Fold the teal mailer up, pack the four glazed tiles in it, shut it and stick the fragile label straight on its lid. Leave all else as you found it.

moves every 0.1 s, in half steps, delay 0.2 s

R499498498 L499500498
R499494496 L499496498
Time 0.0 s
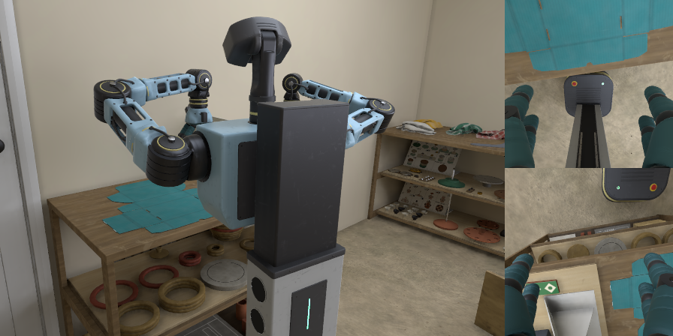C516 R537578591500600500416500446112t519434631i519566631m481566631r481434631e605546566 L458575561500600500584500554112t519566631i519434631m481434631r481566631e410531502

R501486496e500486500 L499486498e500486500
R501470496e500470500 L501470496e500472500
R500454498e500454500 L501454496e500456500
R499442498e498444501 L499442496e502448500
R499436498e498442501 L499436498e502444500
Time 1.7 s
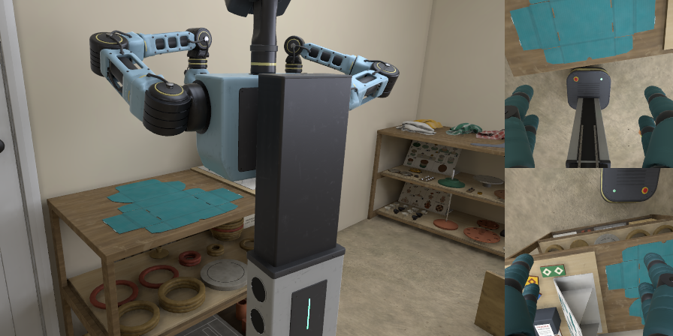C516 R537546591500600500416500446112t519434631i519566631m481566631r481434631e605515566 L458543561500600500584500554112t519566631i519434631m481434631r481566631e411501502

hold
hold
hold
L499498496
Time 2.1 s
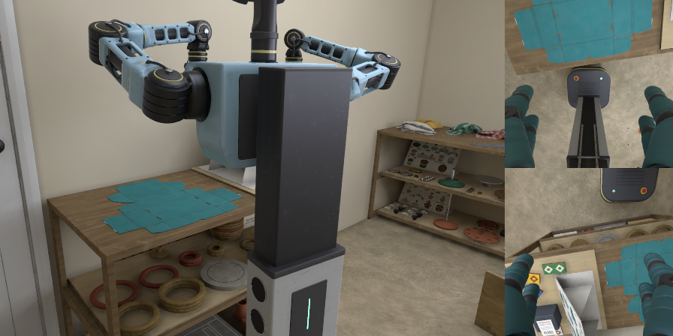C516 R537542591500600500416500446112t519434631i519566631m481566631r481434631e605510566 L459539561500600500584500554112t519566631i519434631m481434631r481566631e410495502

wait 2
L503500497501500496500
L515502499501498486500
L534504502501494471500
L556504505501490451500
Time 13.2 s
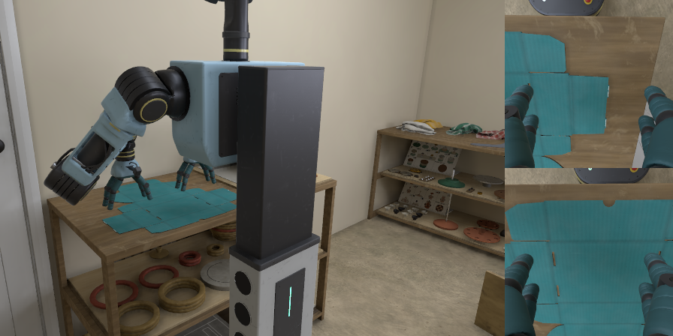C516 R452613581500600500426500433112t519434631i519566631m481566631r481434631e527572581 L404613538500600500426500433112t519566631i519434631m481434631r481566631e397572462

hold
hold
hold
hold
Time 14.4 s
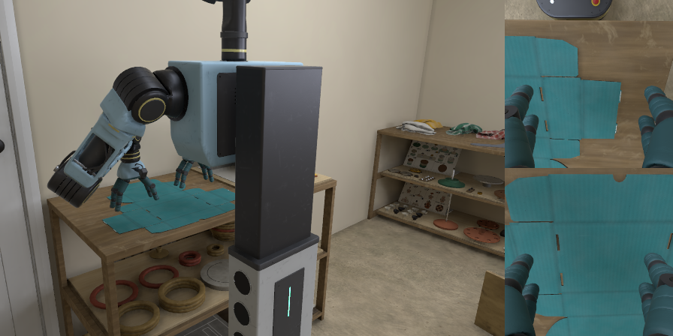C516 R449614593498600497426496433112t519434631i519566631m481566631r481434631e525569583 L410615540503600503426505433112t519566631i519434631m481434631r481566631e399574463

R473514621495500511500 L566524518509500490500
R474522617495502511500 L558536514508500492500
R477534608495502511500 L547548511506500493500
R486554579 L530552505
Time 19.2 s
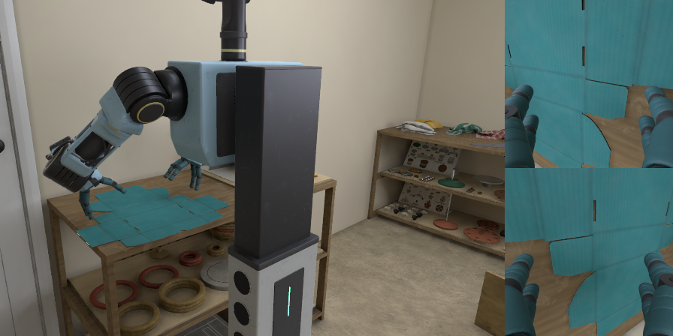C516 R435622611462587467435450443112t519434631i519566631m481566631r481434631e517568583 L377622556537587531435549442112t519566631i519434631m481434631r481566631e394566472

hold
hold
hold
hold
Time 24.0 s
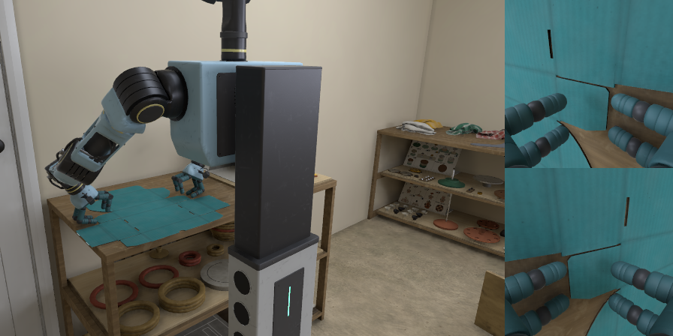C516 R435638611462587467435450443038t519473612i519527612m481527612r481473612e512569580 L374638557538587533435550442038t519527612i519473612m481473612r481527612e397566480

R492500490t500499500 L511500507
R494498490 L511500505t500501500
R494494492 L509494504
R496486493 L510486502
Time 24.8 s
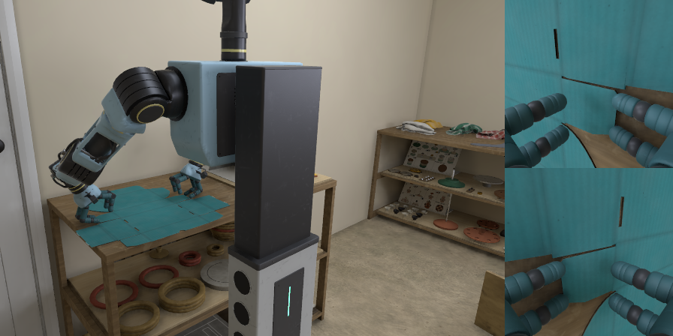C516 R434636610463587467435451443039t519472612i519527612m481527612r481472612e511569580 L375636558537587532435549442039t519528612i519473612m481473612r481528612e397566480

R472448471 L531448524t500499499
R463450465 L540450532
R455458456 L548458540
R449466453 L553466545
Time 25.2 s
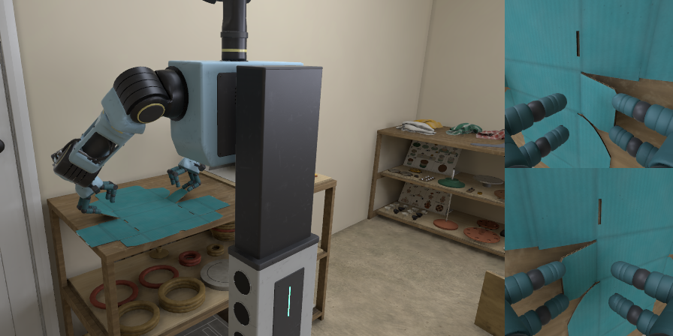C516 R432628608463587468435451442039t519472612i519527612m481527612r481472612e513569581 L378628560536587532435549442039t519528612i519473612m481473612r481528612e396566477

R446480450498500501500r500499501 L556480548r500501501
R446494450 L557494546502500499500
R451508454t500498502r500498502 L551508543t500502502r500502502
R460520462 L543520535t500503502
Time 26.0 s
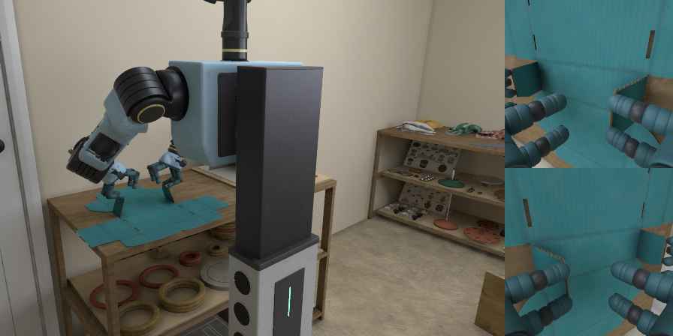C516 R416622594463587467435451442035t519476610i519527612m481527612r481476610e504569577 L393622574537587533435550443034t519523610i519473612m481473612r481524610e401566485

R489516487t500499500 L514516510t500500499
R500498492t500501499r500499500 L508500500t500499499r500502500
R519470508t500502499i500498499m500498499r500503499 L488470483
R533448524t500504499i500495498m500495498r500507497e533494526 L470448470r500500499
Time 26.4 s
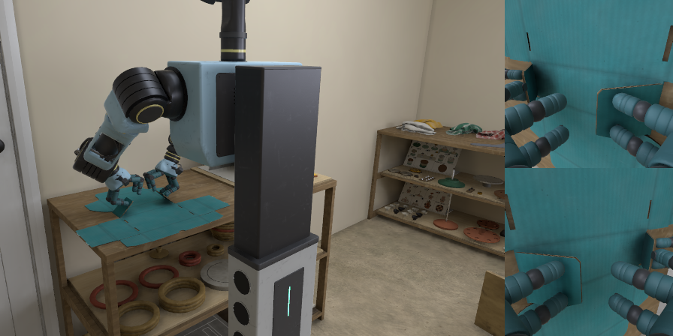C516 R413628592463587467435450443040t519471613i519527612m481527612r481470614e501569575 L396628577538587533435550442040t519529613i519473612m481473612r481529614e403567488

R531454526t500500499i500501500m500501500r500502498 L472452473
Ri500502501m500502501r500500499 Lr500500499
R507490504t500499500 L497490493r500499499
hold
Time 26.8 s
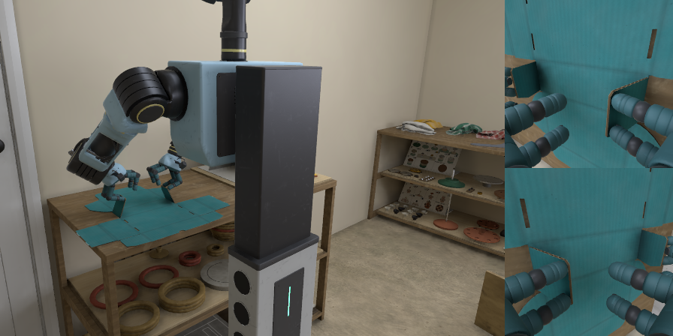C516 R417622595463587468435450443035t519474612i519525611m481525611r481474612e506569578 L392622573537587533435550442039t519528612i519473612m481473612r481529613e400567484

hold
hold
R520492484 L513492478
R542484469 L525484455
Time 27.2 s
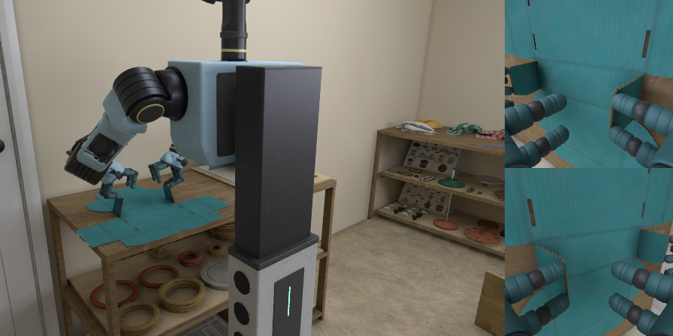C516 R418621596463587467435450443039t519472612i519528612m481528612r481473612e506569578 L392621573537587533435550442039t519528612i519473612m481473612r481528612e400567483

R570480455 L538478425
R591480445 L543480403
R605490447 L541490388
R612500451 L536500383
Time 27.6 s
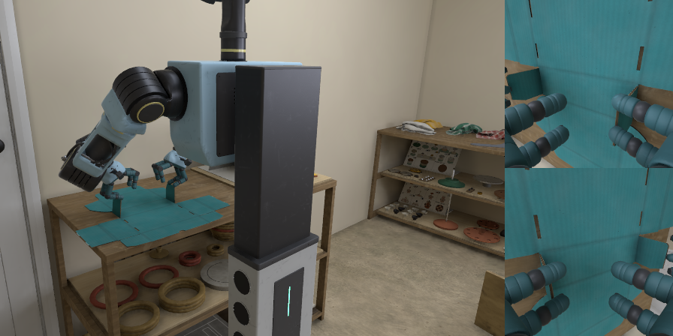C516 R423619592463587468435451442039t519473612i519528612m481528612r481473612e514572578 L395619567537587534435550442039t519528612i519473612m481473612r481528612e399570475

R615510457 L530510382
R616518460 L526518381
R616526462 L524526380
R614534461 L526532383
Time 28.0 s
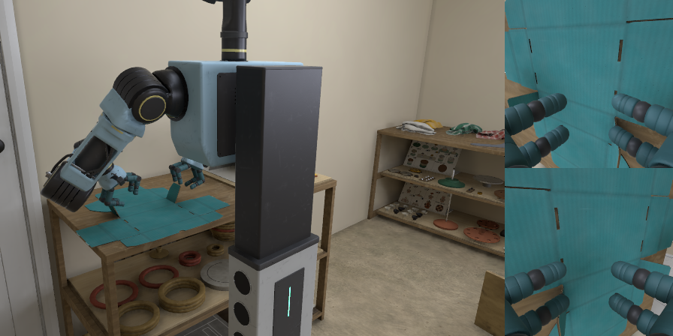C516 R442618583462587468435450442039t519473612i519528612m481528612r481473612e535576576 L401618547536587534435550442039t519528612i519473612m481473612r481528612e399574454

R605546463 L526546391
R595560463 L525560403
R571566468 L524566425
R547566474 L520564449
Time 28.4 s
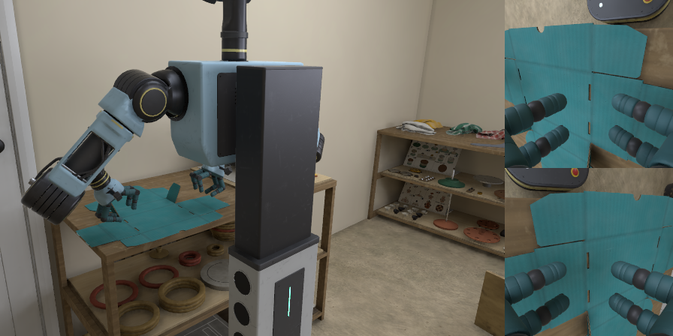C516 R459622578462587468435450443039t519473612i519528612m481528612r481473612e555574571 L405622530537587534435550442039t519528612i519473612m481473612r481528612e400571434

R525554483 L514554475
R509542490 L509542490
R499526494 L506526499
R496514493 L507514504
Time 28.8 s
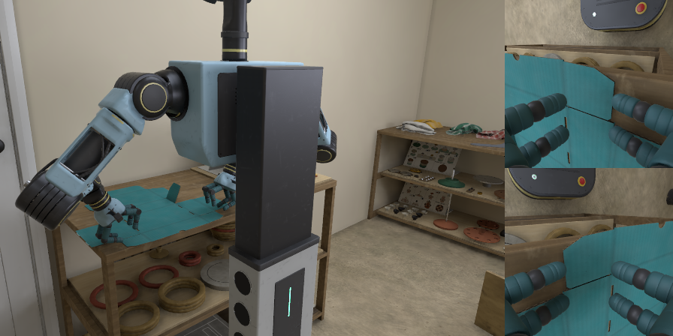C516 R470633572462587467435450443039t519473612i519528612m481528612r481473612e563573567 L408633517537586534435550443039t519528612i519473612m481473612r481528612e404570426

R494506492 L511506507
R492502490 L511502507
R490500489t500499500 L511502507
R492498492 L509500506
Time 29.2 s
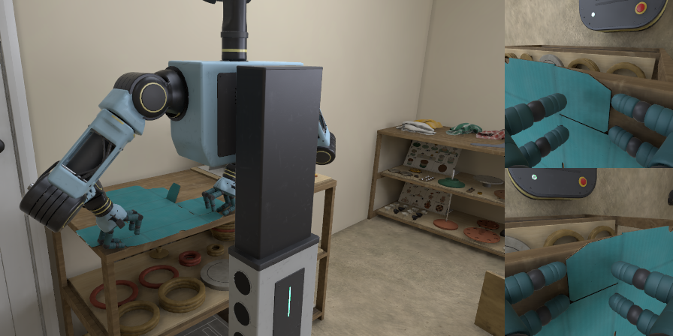C516 R470638571463587467435450443038t519473612i519528612m481528612r481473612e562574566 L410638518537587533435550443039t519528612i519473612m481473612r481528612e405571427

R493492494r500499501 L507494506
R493486494 L507486506
R494476492 L509476506
R492466490 L511466507
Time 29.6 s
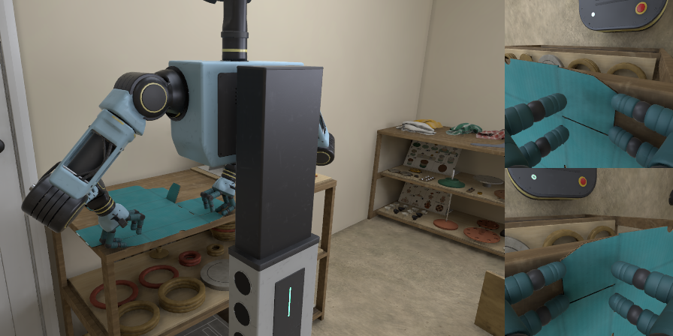C516 R469638570463587467435451442039t519472612i519528612m481528612r481473612e561574566 L411638518537587533435549442039t519528612i519473612m481473612r481528612e405572427

R487458485 L518456512
R480452479t500501499 L523450518t500499499r500499499
R472448471r500501499 L531448526
R463450465e476516496 L540452532
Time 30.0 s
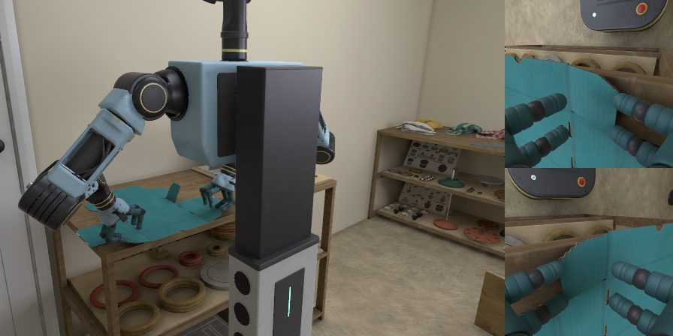C516 R469634570463587468435451442040t519471613i519528612m481528612r481471613e561573567 L411634519537587533435549442040t519529613i519473612m481473612r481529613e404571427

R455458456 L548458540r500499499
R450468451 L553468545
R446480450 L556480548r500501501
R446494450 L556492548
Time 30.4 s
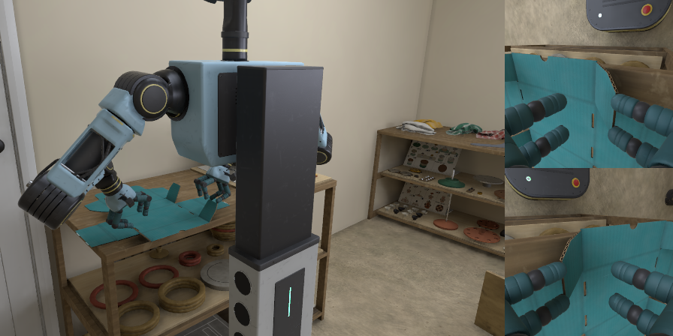C516 R463623565464587468435451442038t519473611i519528612m481528612r481473611e558575568 L416623523536587533435549442037t519526611i519473612m481473612r481527611e403571430

R451508454t500498502r500498502 L551506543
R460518462t500497502 L543518537t500503503r500503503
R472530471t500496503r500496503 L531530526t500504503r500504503
R480538479t500494503r500494503 L523538518t500506503r500506503
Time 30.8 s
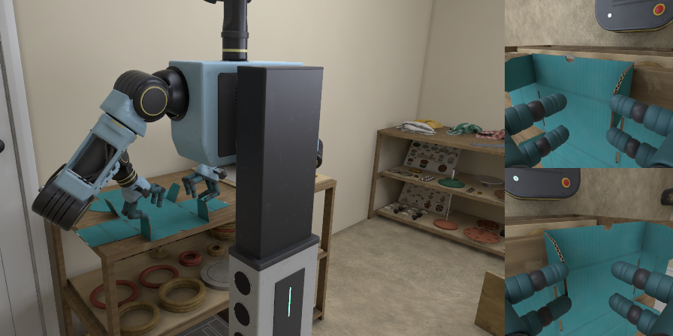C516 R455620558463587468435451442036t519475610i519528612m481528612r481475610e550579566 L424620530537587533435549442036t519525610i519473612m481473612r481525610e405576437

R485540484t500492504r500492504 L518540512t500508504r500508504
R483530484t500496502 L519530515t500505502
R489514487t500500499 L514514510t500500499
R497500493t500501499r500500499 L508500502t500499499r500500499
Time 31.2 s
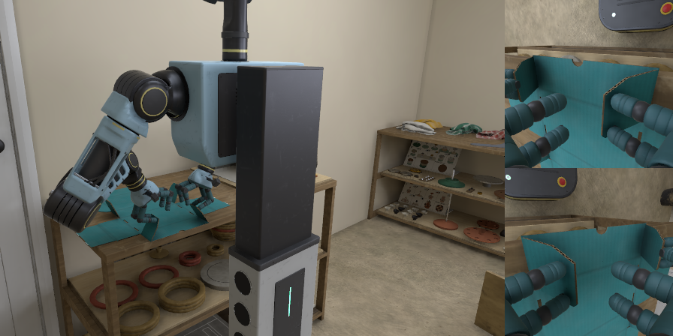C516 R450626553463587467435451442040t519471613i519528612m481528612r481472612e546582564 L430626535537587533435550442040t519529613i519473612m481473612r481528612e408579441

R518472512r500501499 L487474485t500499500i500502500m500502500r500497499
R533450526 L470450470t500500499i500499500m500499500r500498498
R529454525r500501499 L472454473
R517474514 Lt500500499i500499500m500499500
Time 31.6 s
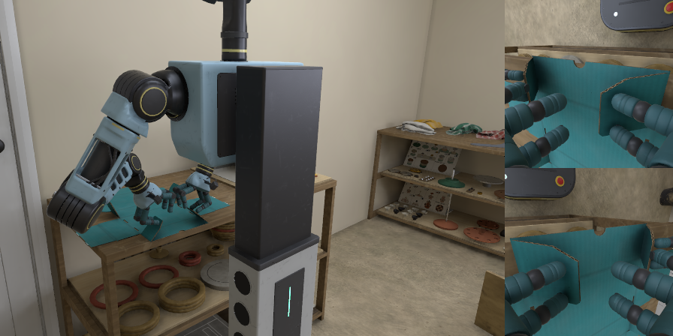C516 R449627553463587467435450443039t519472612i519528612m481528612r481471613e546582563 L431627536537587533435550442039t519528612i519473612m481473612r481529613e408579441

L495492495
hold
hold
R490492518 L483492512
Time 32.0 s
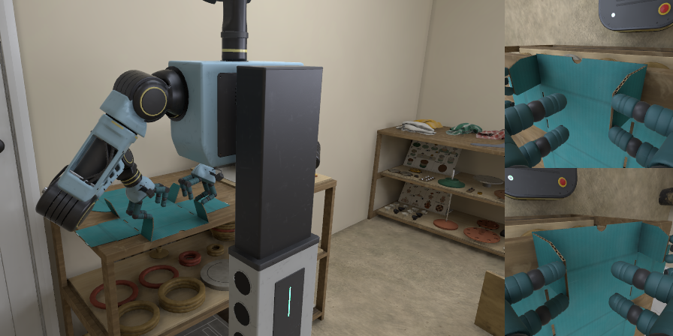C516 R453621556463587467435450443039t519472612i519528612m481528612r481472612e549580566 L427621533537587533435550443038t519527611i519473612m481473612r481527612e405577438

R478484540 L461484526
R473480572500498500500 L430480535
R477482595 L408482532500504500500
R501490607500492500500e480482534 L392490512500508500500
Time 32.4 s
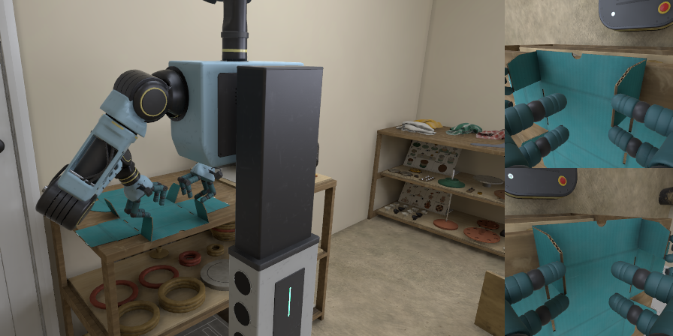C516 R452620557463587467435450443039t519472612i519528612m481528612r481472612e547580567 L425620534537587533435550442038t519527611i519473612m481473612r481527612e404576440

R528500609500488500500e497478532 L388500486500512500500
R552510603500486500500 L390510462500514500500
R565516598502486500500 L395518447500514502500
R571522593502486500500 L399524439500514502500
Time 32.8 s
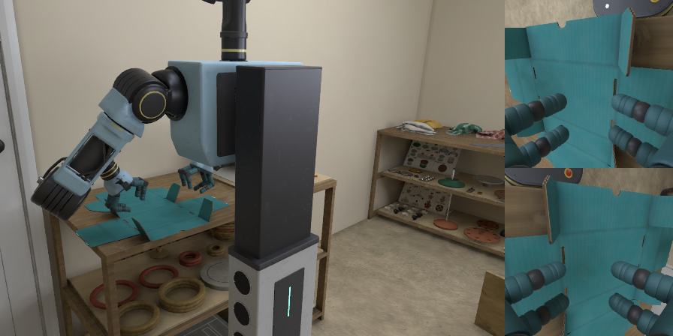C516 R450618576464587465437450440039t519472612i519528612m481528612r481472612e543577573 L407618538539586531433550445038t519527611i519473612m481473612r481527612e399573445

R573530591502486500500 L402530438500514502500
R568542588500486500500 L407542441500514500500
R562556578500486500500 L413554449500514502500
R543562560 L436564464
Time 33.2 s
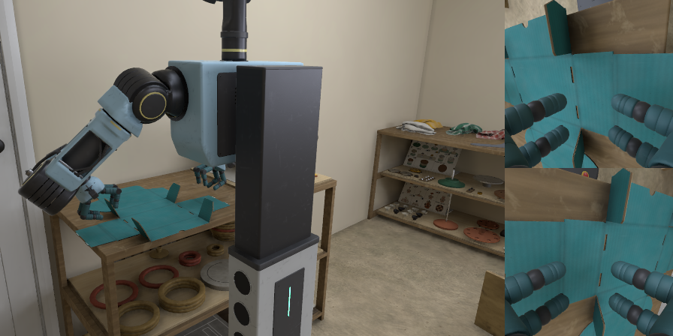C516 R462622593467586462443450435039t519472612i519528612m481528612r481472612e547572577 L389622528542586528429550451038t519527611i519473612m481473612r481527612e395569442

R526564537502496499500 L462566479500504502500
R510554517 L484556490
R503542503 L497542497
R497526495 L503526503
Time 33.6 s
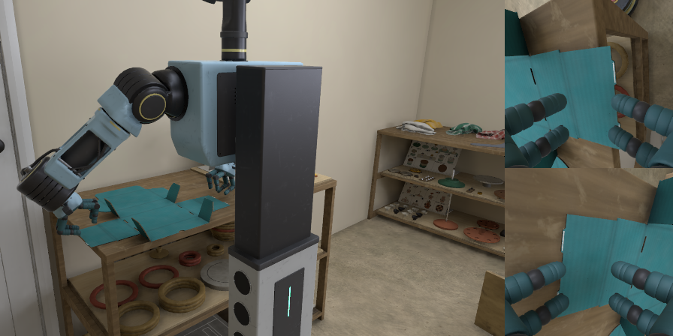C516 R470632604469586459448449432039t519472612i519528612m481528612r481472612e546571579 L376632521544586526426551456038t519527611i519473612m481473612r481527612e394569445

R496516493 L507514506
R492506492 L511506507
R490502489 L511502507
R490500489 L511500507
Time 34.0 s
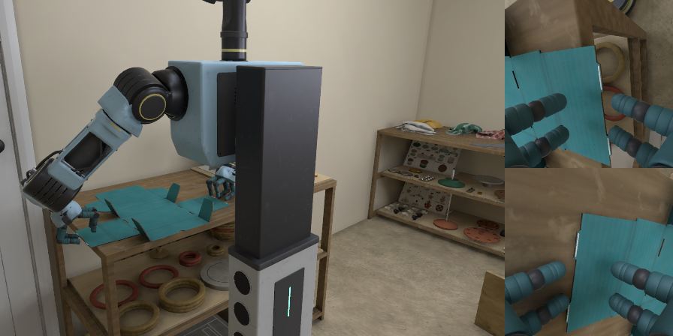C516 R470638605470587460447450431039t519472612i519528612m481528612r481472612e544572578 L376638522543586525426550456038t519527611i519473612m481473612r481527612e395570447

R492500490503498505500 L511498507503502503500
R498496491514494520500 L508494502522506511500
R502492492525494535500 L507492497538506521500
R497490493527514535500 L508490502538486523500
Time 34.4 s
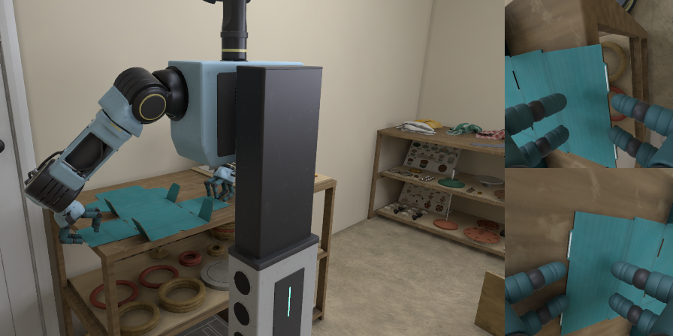C516 R468638604470587461447451431039t519472612i519528612m481528612r481472612e543573578 L377639523543587525425550456038t519527611i519473612m481473612r481527612e395570447

R491488494519536525500 L508488508527464517500
R486480497507546514500 L503478513513454505500
R487470501497542505500 L501468513505458495500
R486456499487528503500r500502499 L503456515501472488500
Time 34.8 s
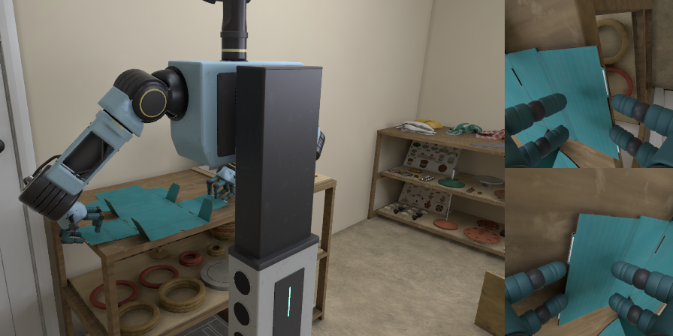C516 R468637603453585476451452427039t519472612i519528612m481528612r481471613e554573573 L378637523530585543422548460038t519527611i519473612m481473612r481528612e399571436

R481446492481514504500r500501499 L512446517501486480500
R476438480476500505500t500501499 L522440522502500476500
R468436472473492508500 L533436526504508472500t500500501r500501501
R458438461469488509500r500499500 L543440535505512468500
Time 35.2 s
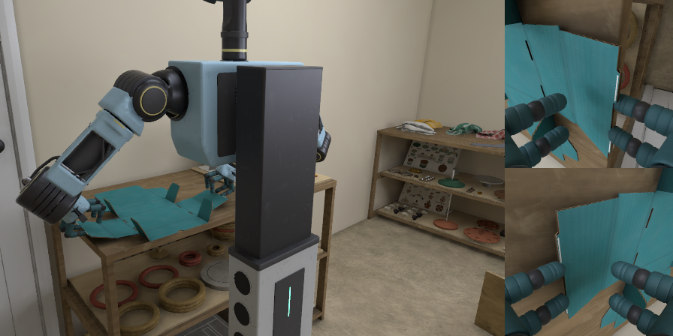C516 R465630603447583481439448441040t519472612i519528612m481528612r481473612e557573571 L378630526525583550434552447039t519528612i519473612m481473612r481527611e400570432

R449444455469490511500 L551444545508512467500r500502502
R443452447469490509500 L560452551505510468500t500499499
R437460444472492506500 L563460556503508472500r500502502
R434466439479492503500r500499501 L568466559501508480500
